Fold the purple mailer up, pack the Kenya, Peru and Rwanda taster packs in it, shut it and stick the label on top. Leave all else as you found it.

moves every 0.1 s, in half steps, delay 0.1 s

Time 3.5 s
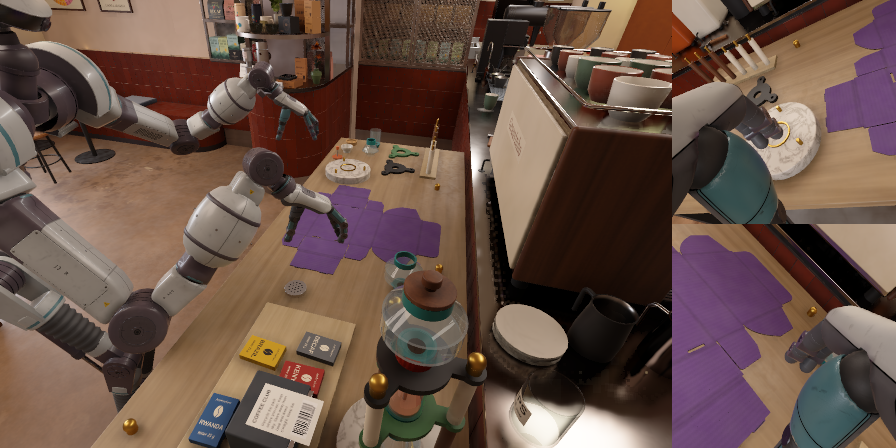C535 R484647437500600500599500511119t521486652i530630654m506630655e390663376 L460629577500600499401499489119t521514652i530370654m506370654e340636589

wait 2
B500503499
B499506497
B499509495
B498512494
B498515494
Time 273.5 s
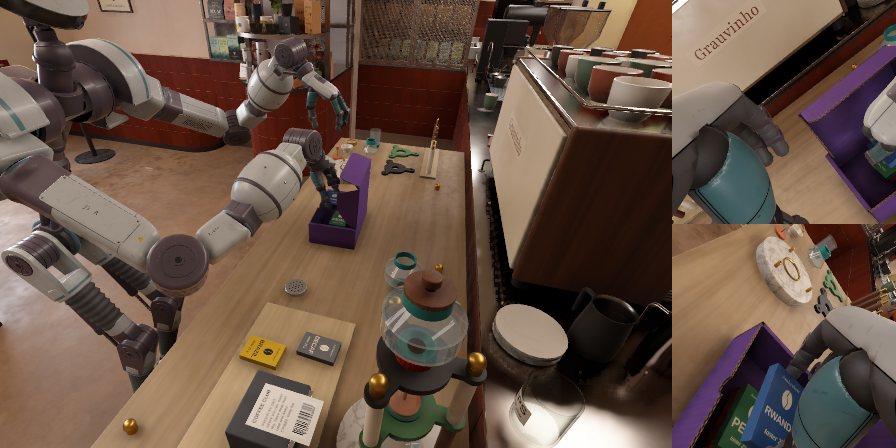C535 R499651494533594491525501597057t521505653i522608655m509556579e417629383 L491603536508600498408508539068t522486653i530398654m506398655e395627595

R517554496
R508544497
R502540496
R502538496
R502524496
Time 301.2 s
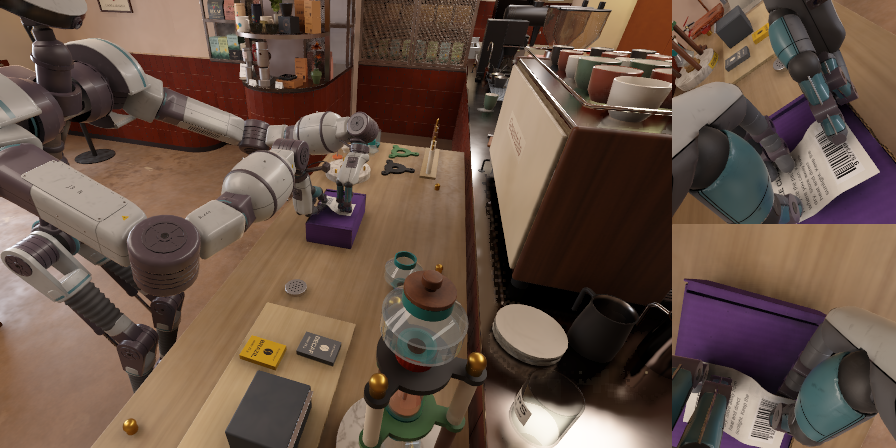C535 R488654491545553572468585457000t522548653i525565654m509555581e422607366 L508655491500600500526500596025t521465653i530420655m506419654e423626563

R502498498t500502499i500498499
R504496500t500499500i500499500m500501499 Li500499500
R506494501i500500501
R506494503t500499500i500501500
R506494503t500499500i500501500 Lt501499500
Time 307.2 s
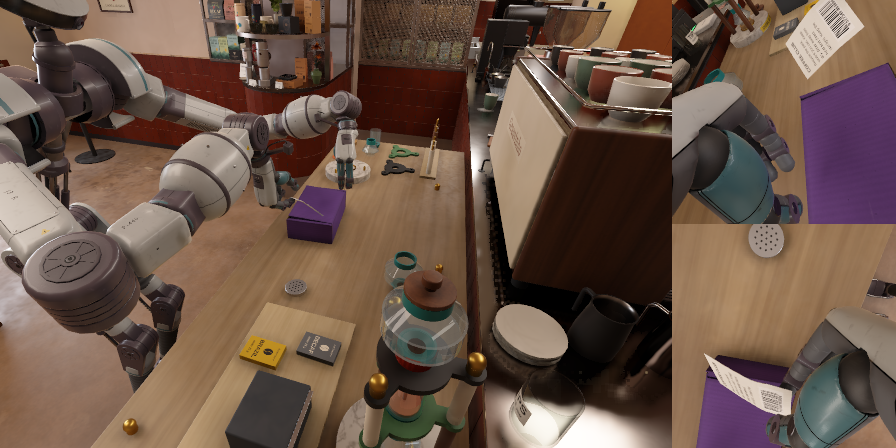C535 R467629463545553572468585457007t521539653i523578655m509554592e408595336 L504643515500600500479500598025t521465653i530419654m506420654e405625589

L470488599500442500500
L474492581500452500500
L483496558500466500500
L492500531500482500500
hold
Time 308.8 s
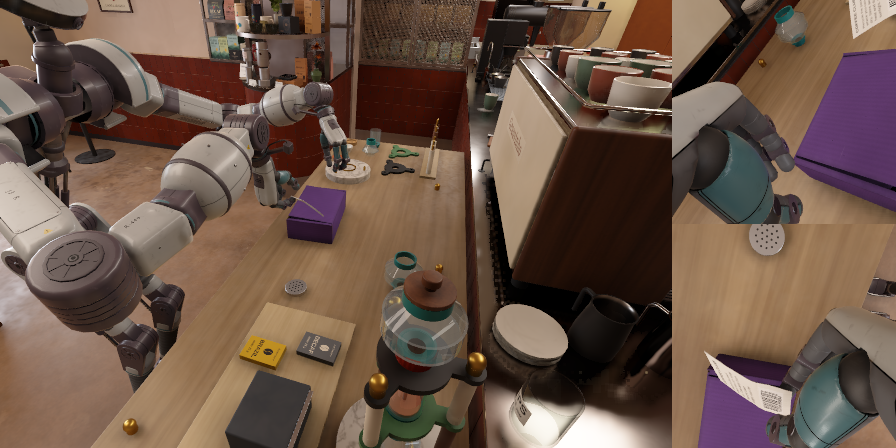C535 R468629466546553571469585458007t521539653i523577655m509554592e411595340 L497641535500600500440500580025t521465653i530419654m506420654e388622604

R518500565498506498500i500501500
R518502565498506498500
R516500564498506498500
R515502560
R513504556500504498500
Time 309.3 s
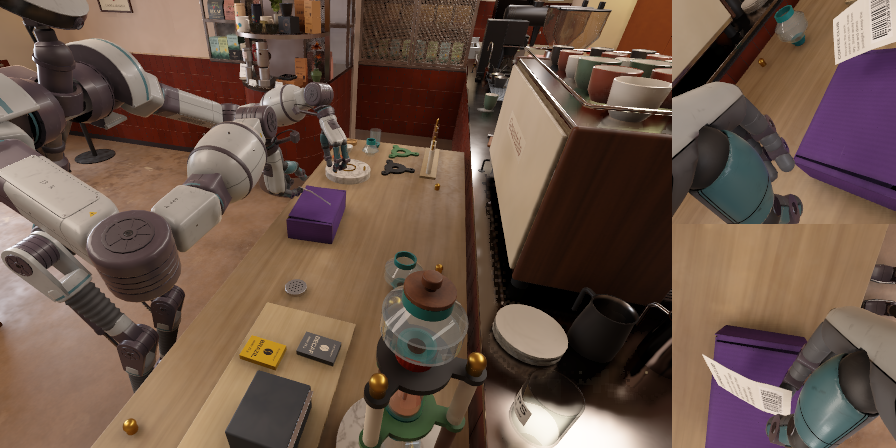C535 R473630483550553568468585458007t521539653i523578655m509554592e420596355 L497641536500600500440500580025t521465653i530419654m506420654e388622604

R512506552500504498500
R512508548i499500499
R511510542
R509512537i500499500
R508512535
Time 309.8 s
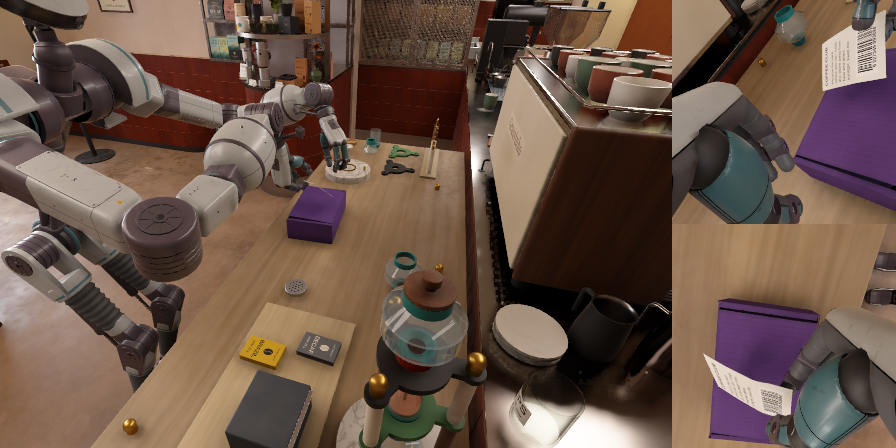C535 R475632494551553568468585458007t521539653i523578654m509554592e425597366 L497641536500600500440500580025t521465653i530419654m506420654e388622604

R508512533
R508512535
R508510533
R503506523
hold
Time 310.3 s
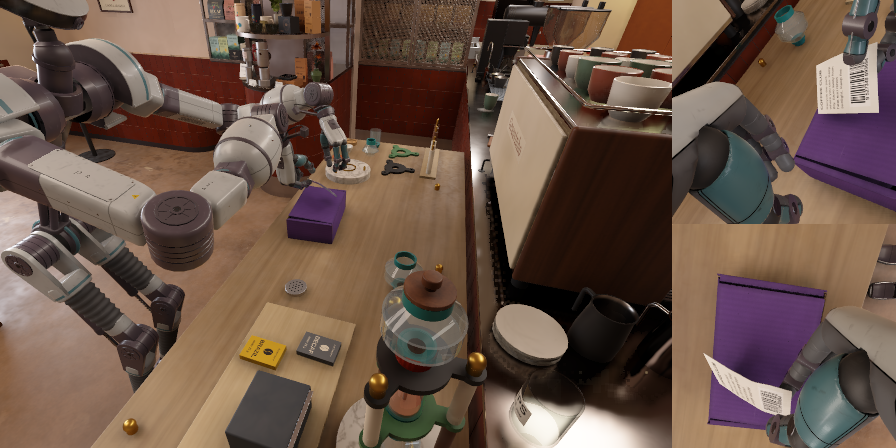C535 R477634503552553567468585458007t521539653i523577655m509554592e428598374 L497641536500600500440500580025t521465653i530419654m506420654e388622604

Ri499500500
R500500498
hold
Ri499500500
hold
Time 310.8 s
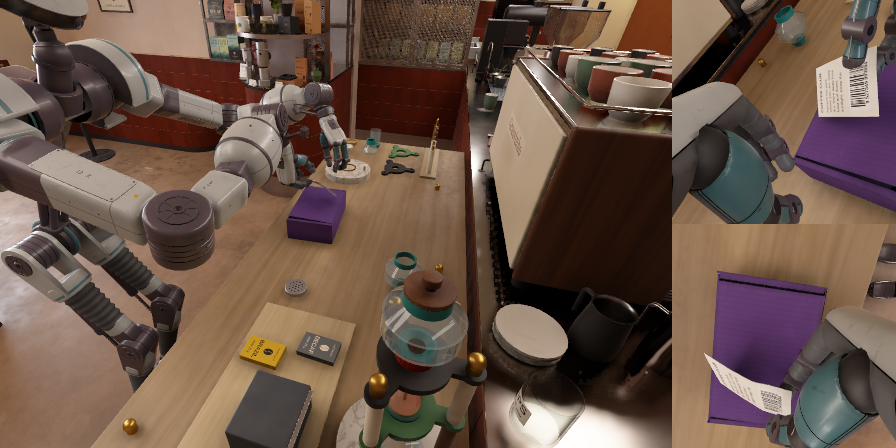C535 R477634502552553568468585458007t521539653i523578655m509554592e428598374 L497641536500600500440500580025t521465653i530419654m506420654e388622604

hold
hold
R499508494
R499516490
R496522487
R491522489
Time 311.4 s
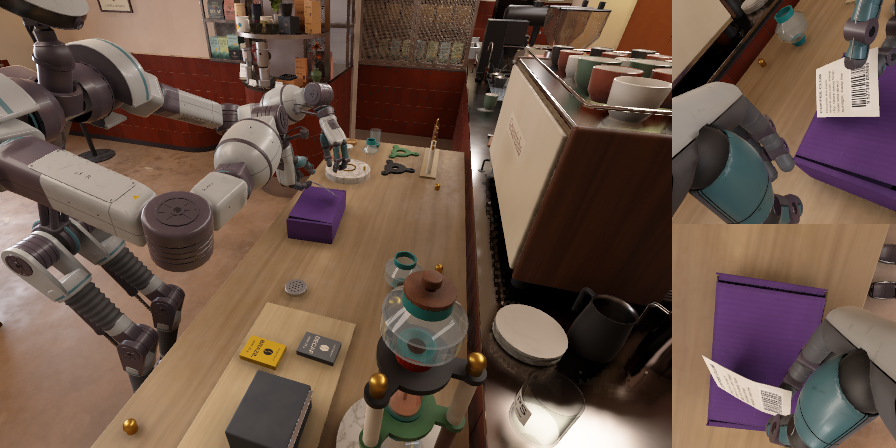C535 R477636501552553568468585458007t521539653i523578655m509554592e427599372 L497641536500600500440500580025t521465653i530419654m506420654e388622604

R487524490
R485524490
R487522490
R489524491
R491524491
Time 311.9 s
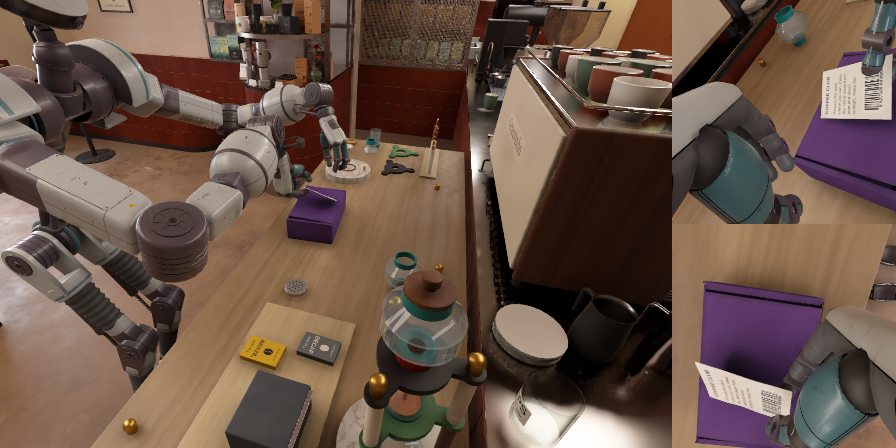C535 R474642499552553568468585458007t521539653i523578655m509554592e425603369 L497641536500600500440500580025t521465653i530419654m506420654e388622604

R491526489
R491524489
R491524491
R495516493
Ri500500499
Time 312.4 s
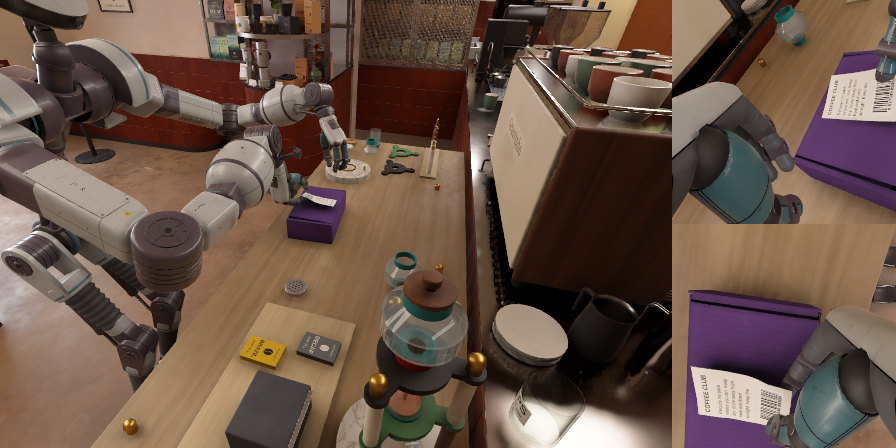C535 R472648496552553568468585458007t521539653i523578655m509554592e422606366 L497641536500600500440500580025t521465653i530419654m506420654e388622604

hold
hold
hold
hold
Ri499501501 L496502479500514500500
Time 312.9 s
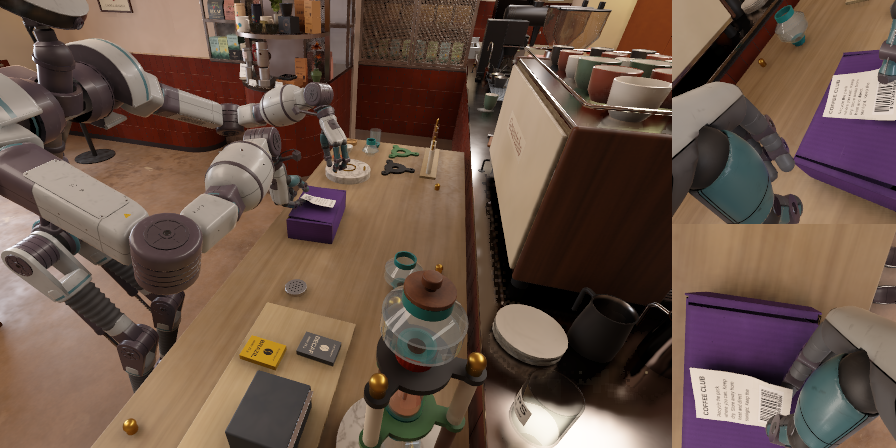C535 R472649496552553568468585458007t521539653i524578654m509554592e422606366 L497641536500600500440500580025t521465653i530419654m506420654e388622604

L493506455500528500500
L491510428500544502500
Ri500499500 L490512416500554502500
L489512408500558500500
L489512408500558500500
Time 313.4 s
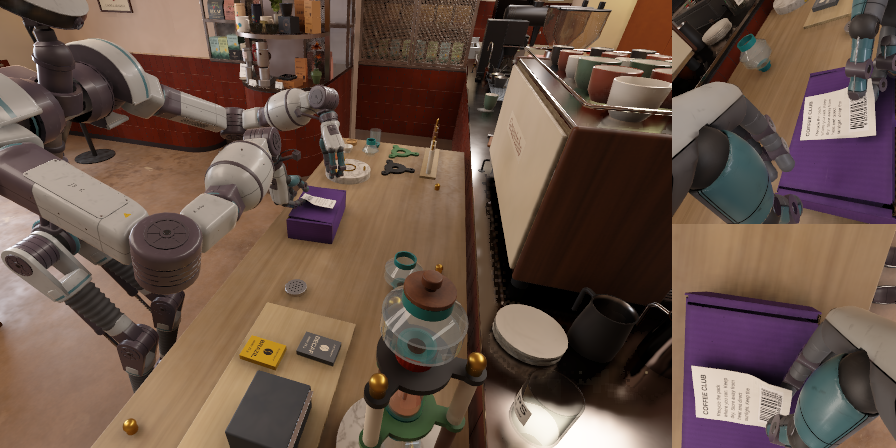C535 R472649496552553567468585458007t521539653i523578655m509554592e422606366 L495643521500600500469500595025t521465653i530419654m506420654e399625594

L487512406500560500500
L487514410500558502500
L487528424502548502500
L491540444500536500500
L493546471500520500500
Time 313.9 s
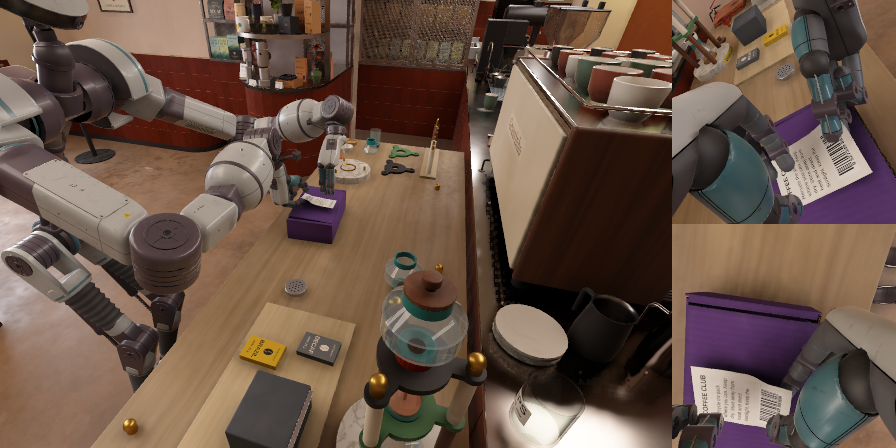C535 R472649496552553568468585458007t521539653i523578655m509554592e422606366 L492648499500600501516499599025t521465653i530419654m506420654e411629578

Ri500499500 L495542491
L498536502
L500528502
L500520500
L500516500
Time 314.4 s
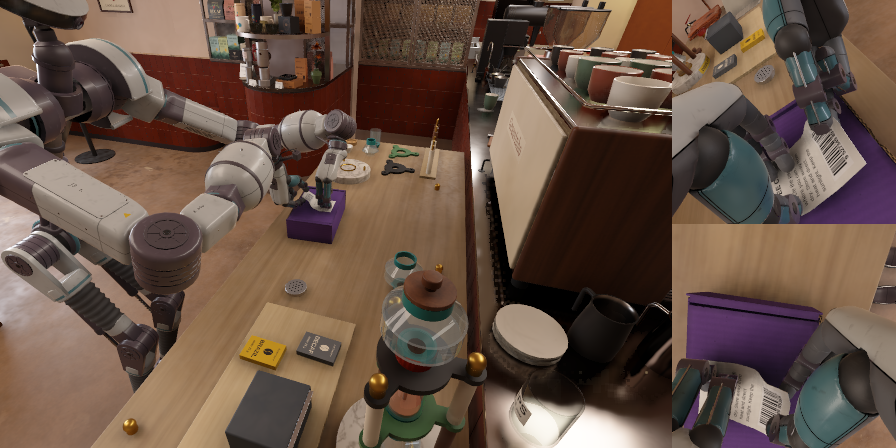C535 R472649496552553568468585458007t521539653i523578655m509554592e422606366 L491655497500600500522500598025t521465653i530420654m506420654e411631577

Lt501493499i500503500m500502500
Ri500499499 Lt502486497i500507499m500504499
Lt502481495i500509497m500505498
R502502500 Lt501488497i500508498
R498504502 Lt499511503i500494502m500496502
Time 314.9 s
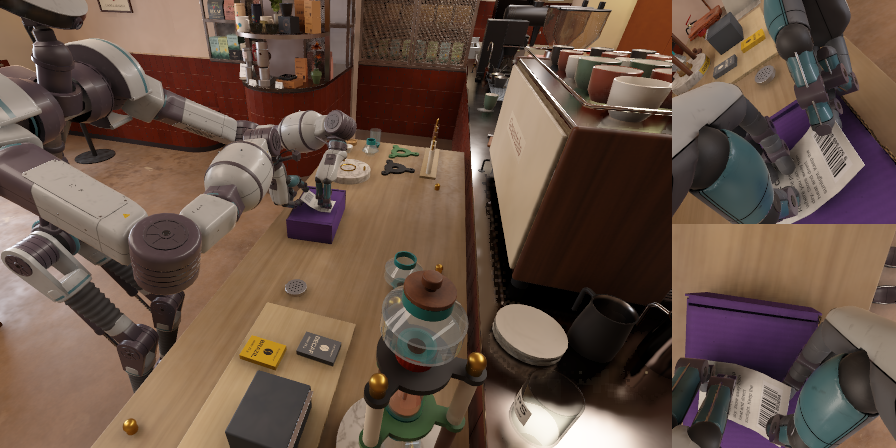C535 R472649496552552568468585458006t521539653i524576654m509554592e422606366 L491656496500600500522501598004t523449649i529426652m506425652e410631577

R494506503i499501500 Lt498519505i501492503m500493503
R494506503 Lt498521505i501491503m500493503
Ri499501500 Lt498517503i501491502m500494502
Lt498516503i500492502m500495502
R502502500 L502502500500500500500t498514502i500493501m500495502
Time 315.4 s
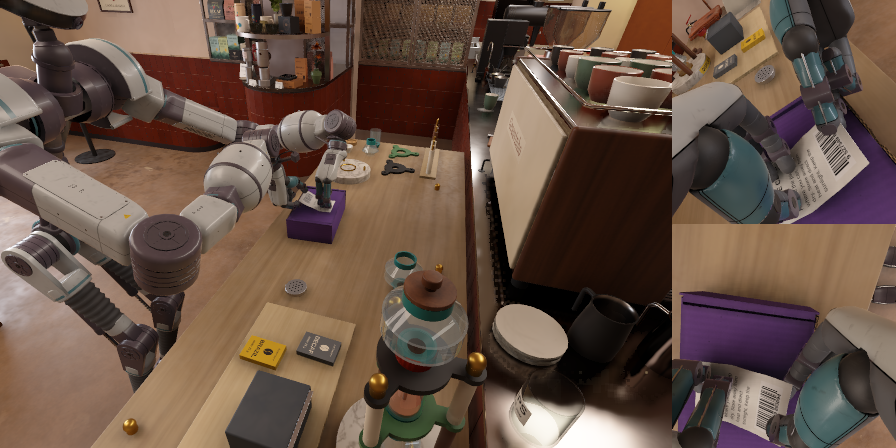C535 R471650496552552568468585458007t521539653i523578655m509554592e422607366 L491655497500600500522500598022t522463653i530420654m506420654e411631577

Lt498512502
hold
Ri500500501 Lt501496500m499498501
Lt501494499i500501500m499499500
Lt501492498i500502500
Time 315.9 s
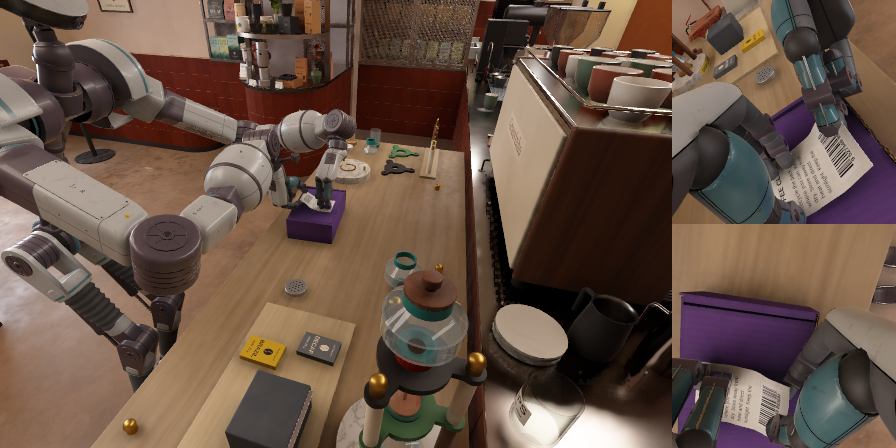C535 R471650496552553568468585458007t521539653i523578655m509554592e422607366 L491655497500600500522500598037t520473655i530414655m506417655e411631577

L502508500t501492498i500503500
L502514502i500504500m500501500
L502514502t500498500
Ri500499499 Li500504499
R498502500 Li500504499m501501500
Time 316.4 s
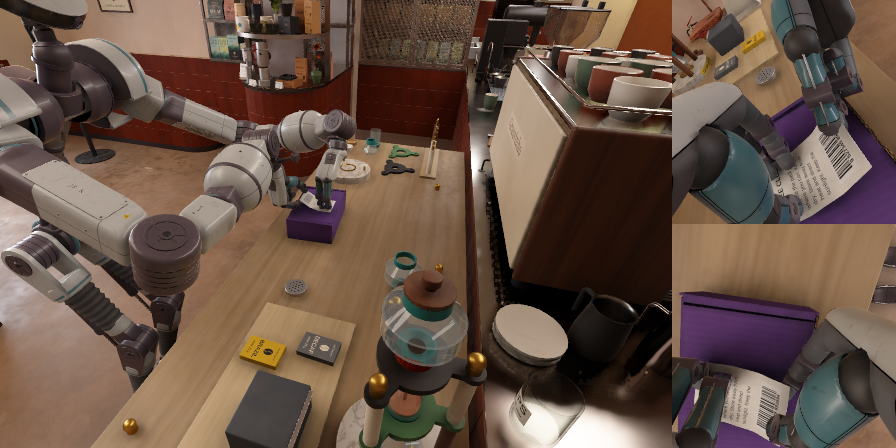C535 R471650496552553568468585458007t521539653i523578655m509554592e422607366 L491655496500600499522501597027t521465653i530417656m505418655e411631577

R494502501 Li500504499
R490500503
R485498504 Li499500500m500501500
R483498504 Li500499500m500502500
R488502503i500501500
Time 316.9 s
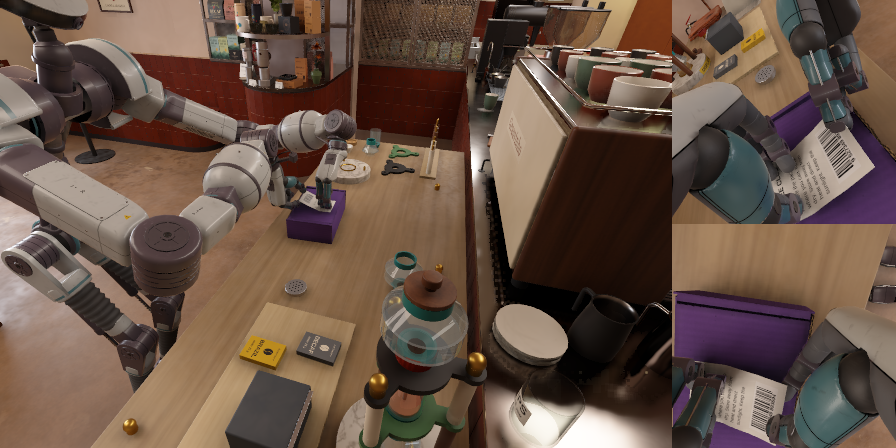C535 R468650497552552568468585458007t521539653i524577655m509554592e422607366 L491655497500600500522500598024t522464653i530421654m506419654e411631577

R490502503 L502514502t499501501m500501500
R490502503 Li500499500
R489502505 Li500499500
R489502505 Li500499500
R494502503 Lt499503500
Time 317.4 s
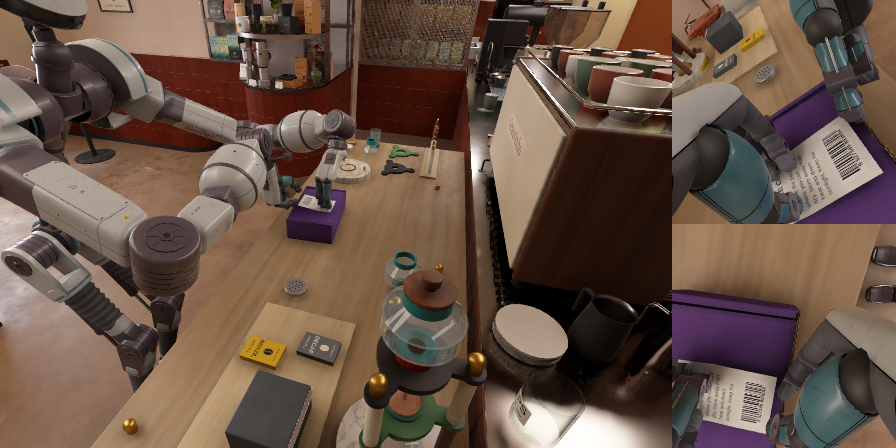C535 R465650497552552568468585458007t521539653i524578655m509554592e422608367 L491655497500600500522499598023t522463653i530420654m506420654e411631577

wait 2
Lt499503501i500499501
R502500500 Lt499503501m499499501
hold
Lt499504501
R504502500
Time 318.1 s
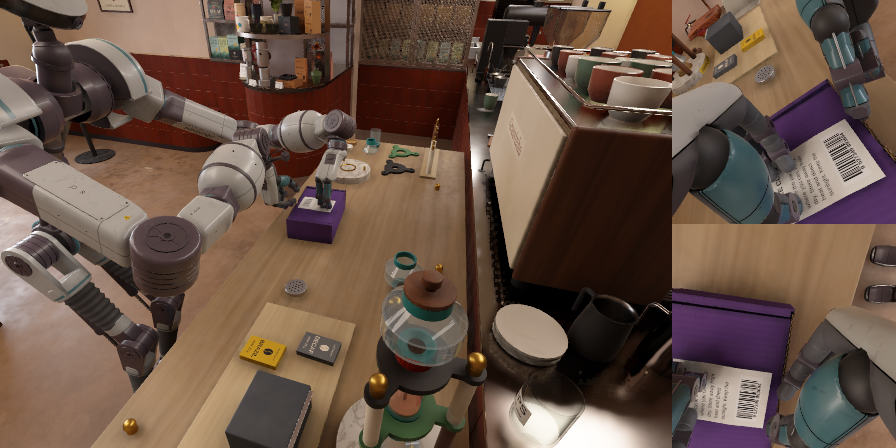C535 R464650498552553568468585458007t521539653i524578655m509554592e422608367 L491655497500600500522500598023t521464653i530420655m505420655e411631577

Li500498500
R504502502 Lm500498500
Li500497500
Lt499505501
Lm501499501
R499498496
R484486486
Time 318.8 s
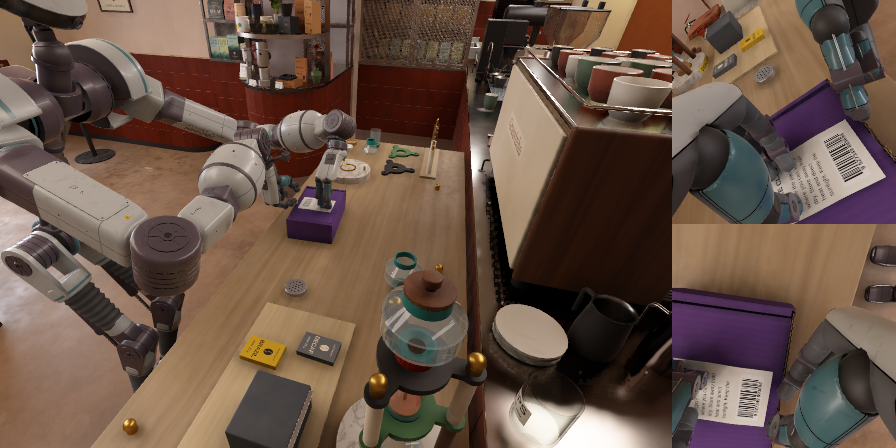C535 R464650498552553568468585458007t521539653i524578655m509554592e422608367 L491655497500600500522500598024t522464653i530419654m506419654e411631577

R469470470
R459456453 Lt498506501i501500501
R459450437 Lm500499500
R465450423
R470450416 L500510504
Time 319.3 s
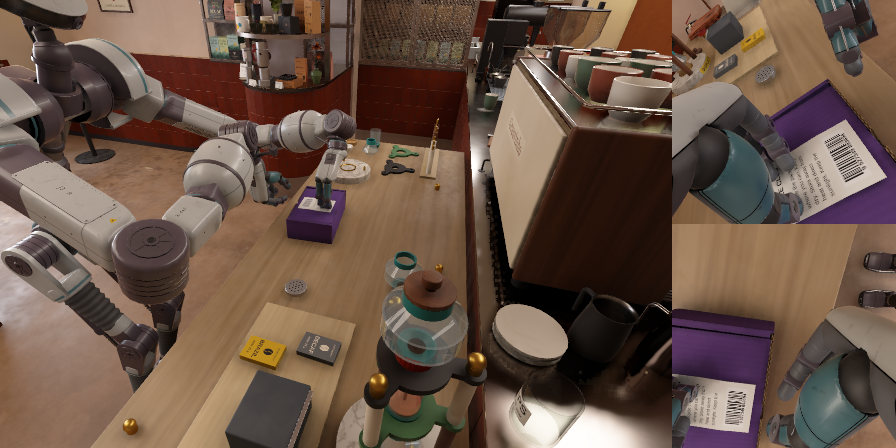C535 R455641487552552567468585458007t521539653i524578655m509554592e417603354 L491655497500600500522500598025t522464653i530419655m506419655e411631577

R474450414 L495498505i499500500
R476452418 L485488508i499500500m500501500
R478460431 L465486510
R480470449 L446492513t501497499
R489484474 L438500514t501496499
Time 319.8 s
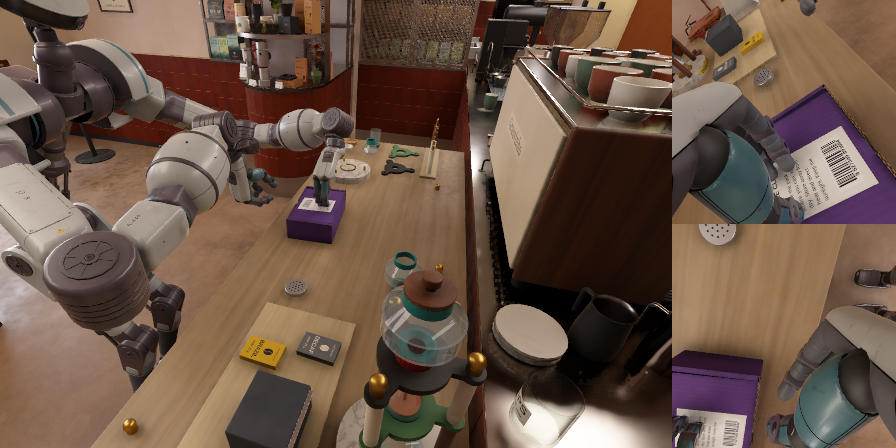C535 R449629467552552568468585458007t521539653i524578655m509554592e408595336 L486653498500600500522500598030t520469654i529419655m506419655e407631581

L442502515t501496499
R502502500 L450508514
L463514509
L479520505
L496518500
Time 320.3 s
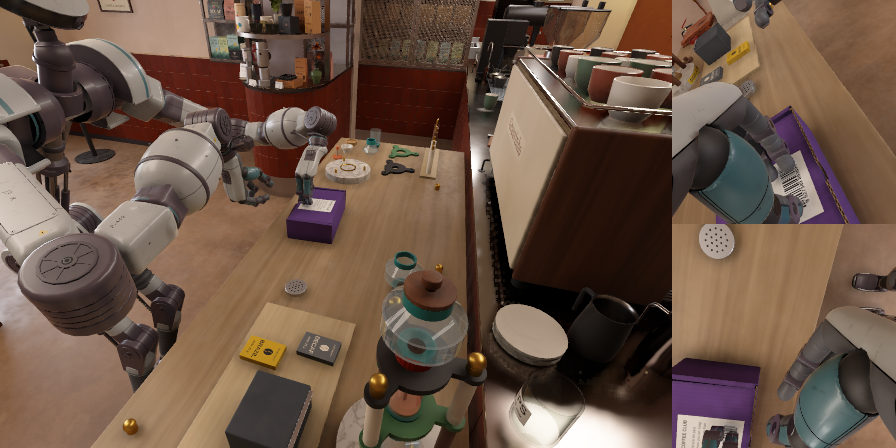C535 R448628465552553568468585458007t521539653i524578655m509554592e407595335 L474655501500600500522500598026t521465653i529419655m506419655e398633589

L515514496
L527510493
L535510492
R504502500 L537510492i500500499
L539510493
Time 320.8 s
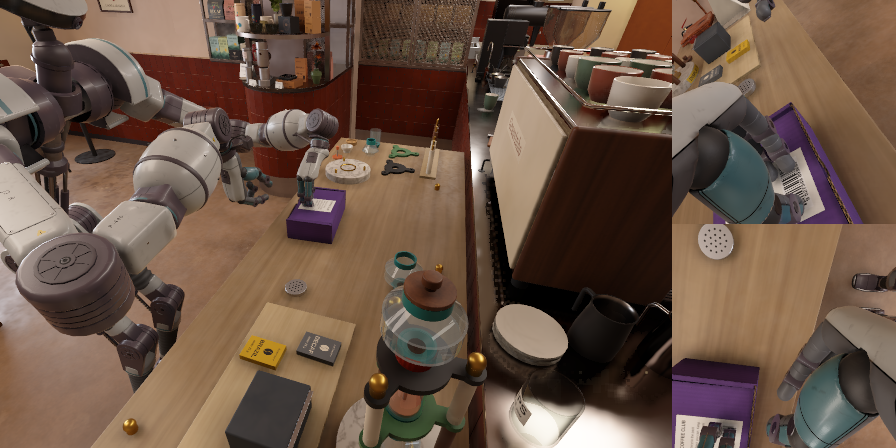C535 R448628465552553568468585458007t521539653i524578655m509554592e407595335 L478656500500600500522500598024t523464653i530420655m506420654e402633585

L537510492
L537510492t496501500i500499500m499499500
L537510492
L537510491t495502501m499498501
L537510491t494502501i500500501
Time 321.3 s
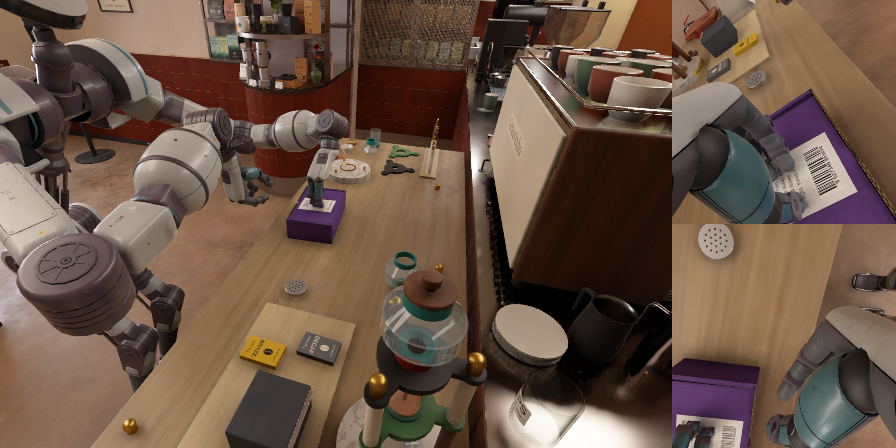C535 R448628465552553568468585458007t521539653i524578655m509554592e407595335 L486656498500600500522500598023t524463653i530420654m505420654e408632579

L537510492t494503501
L535512494m500498501
L523512497t495503500
Lt494503500
Li500499500
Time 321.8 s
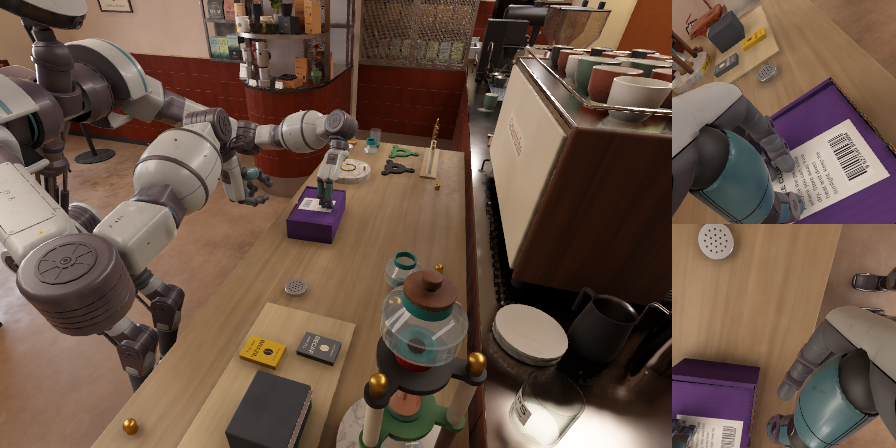C535 R448628465552553568468585458007t521539653i524578655m509554592e407595335 L492655497500600500522500598024t522464653i530420655m505419654e412631576

Lm501499501
Lt496503501
hold
Lt497504501i500499500
R504502500 L504514500t497504500
hold
Lt498503500m499499500
R504502500
Lt499502500i500501500
Li500501500
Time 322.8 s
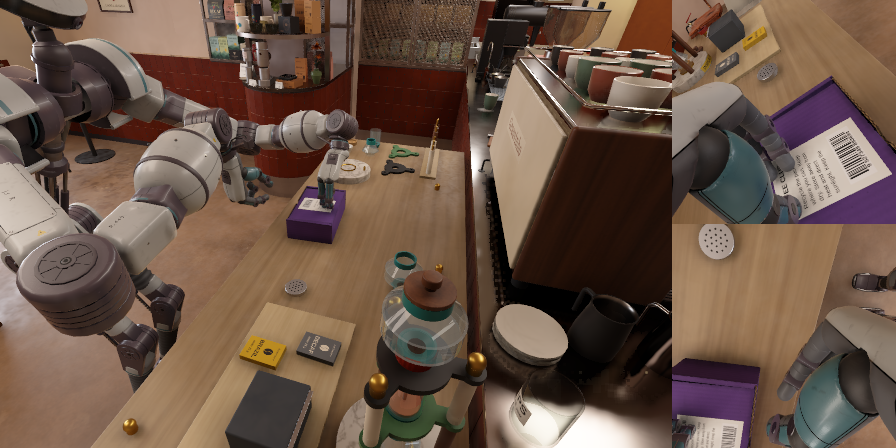C535 R448628465552553568468585458007t521539653i524578655m509554592e407595335 L493655497500600500522500598026t520466653i530419655m506419654e412631576

L504500500t500502500
L502478500
L499454510500496500500
L493436525500488500500t502498500
L483442552500476500500m500501500
L475456575498464500500
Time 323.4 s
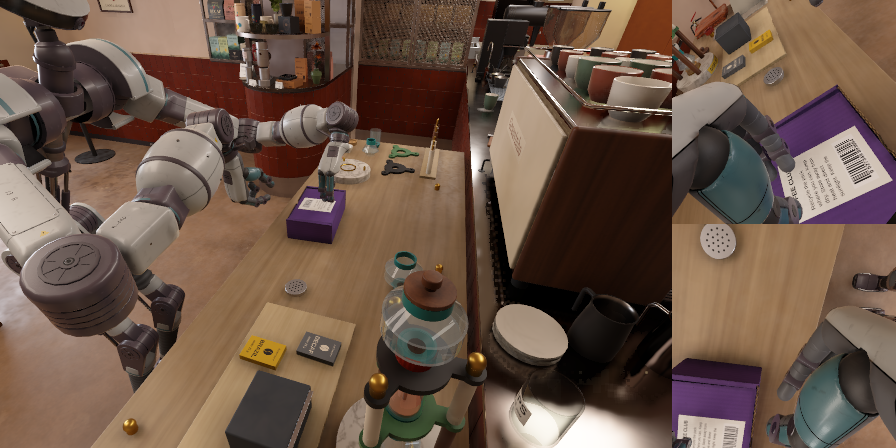C535 R449628465552553568468585458007t521539653i524578655m509554592e407595335 L492646500500600500516500599027t520466653i530420655m505418655e411627580

L470468593498456500500
L472470599498454500500
L472470597500454500500
L470472595500454502500
L470472593500454502500
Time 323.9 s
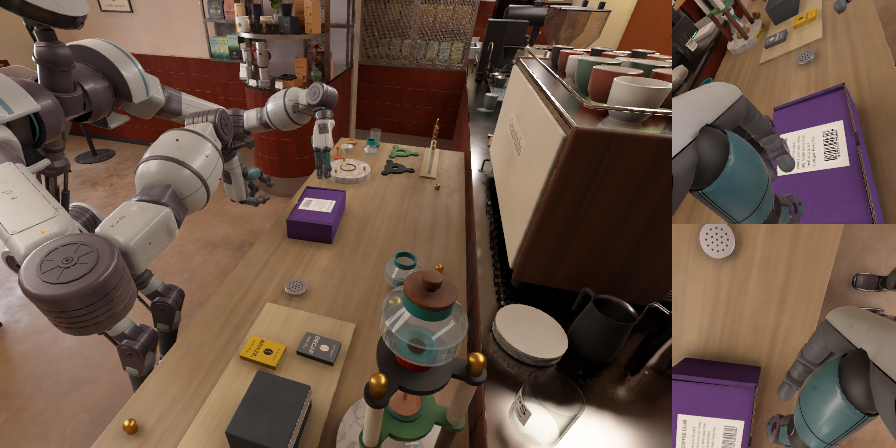C535 R449628465552553568468585458007t521539653i524578655m509554592e407595335 L485637523500600500478500598025t521465653i530420655m506419655e391622602

L473472591500456500500
L476476578500462500500
L481480560500472500500e442458549
L490488535500484500500
L496496514500492500500
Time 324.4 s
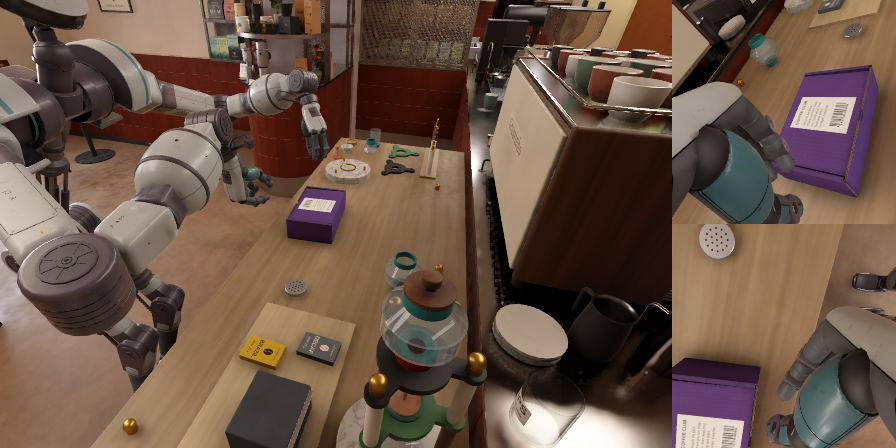C535 R449628465552553568468585458007t521539653i524578655m509554592e407595335 L479631543500600500448500585025t521465653i530420655m506419655e374613616

hold
L502502500
hold
hold
hold
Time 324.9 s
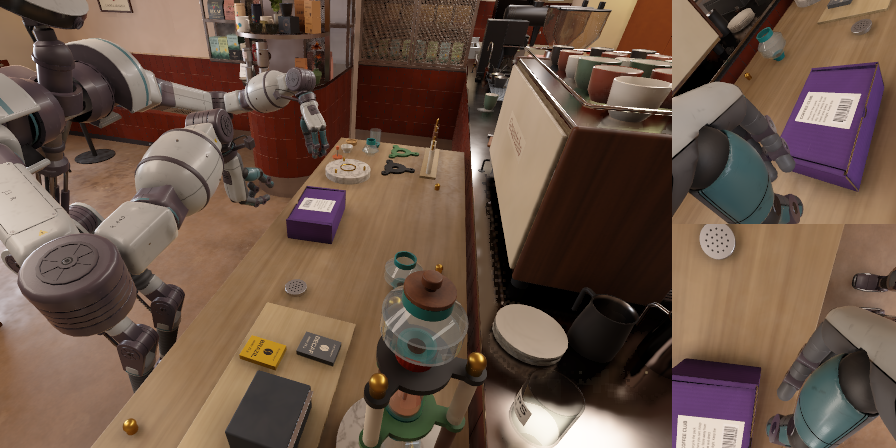C535 R449628465552553568468585458007t521539653i524578655m509554592e407595335 L479631543500600500446500584025t521465653i530420655m506419655e374612616

hold
hold
L500500500
hold
hold
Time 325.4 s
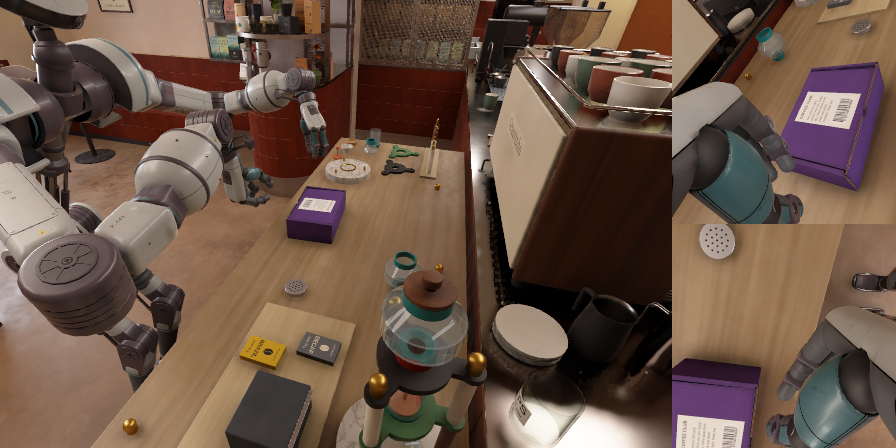C535 R449628465552553568468585458007t521539653i524578655m509554592e407595335 L479631543500600500446500584025t521465653i530420655m506419655e374612616

hold
hold
hold
hold
hold
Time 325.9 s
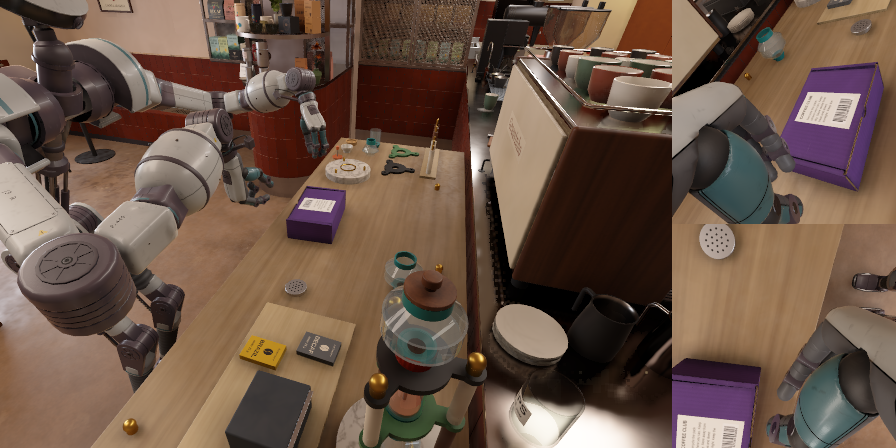C535 R449628465552553568468585458007t521539653i524578655m509554592e407595335 L479631543500600500446500584025t521465653i530420655m506419655e374612617

done
